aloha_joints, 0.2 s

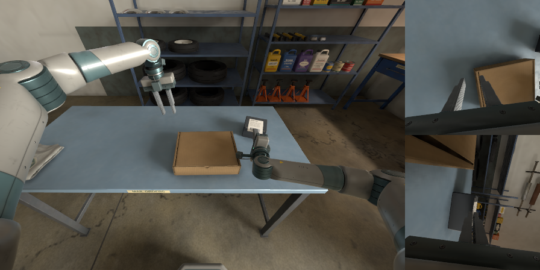R joints 57 47 -88 116 -23 -82 10, 719 -273 77, 97 -19 -16, 15 -5 99, 4. L joints 100 26 -96 69 105 -87 42, 738 161 192, 0 -14 -99, 0 -99 14, 40. Torso joints 650. Base. Head 0 42. Camera 140 0 581, 74 0 -67, 0 -100 0
[1.751, 0.461, -1.670, 1.207, 1.828, -1.512, 0.736, 0.31, 0.990, 0.815, -1.536, 2.032, -0.401, -1.424, 0.169, 0.03, 0.650, 0.000, 0.000, 0.000, 0.001, 0.733]

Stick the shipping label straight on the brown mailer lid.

[1.751, 0.461, -1.670, 1.207, 1.828, -1.512, 0.736, 0.31, 0.991, 0.814, -1.535, 2.033, -0.399, -1.425, 0.167, 0.05, 0.650, 0.000, 0.000, 0.000, 0.002, 0.734]
